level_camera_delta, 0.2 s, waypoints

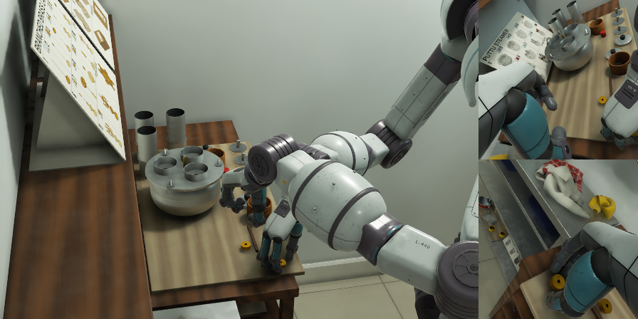R 112 1141 1398, 1 100 0, -68 1 -73, 34, tips 21 29 153, 34 83 154, 9 84 155. L 14 968 1336, 0 100 0, 66 0 -75, 18, tips 24 -32 133, 25 -85 135, 9 -55 93. Base. Camera 1174, 0 52 85, 100 -1 0

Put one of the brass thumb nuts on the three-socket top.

R499488502500500500502t500500500i500502500m500500500 L500500500500500500501t500499501i500499500m500500500 B500500500
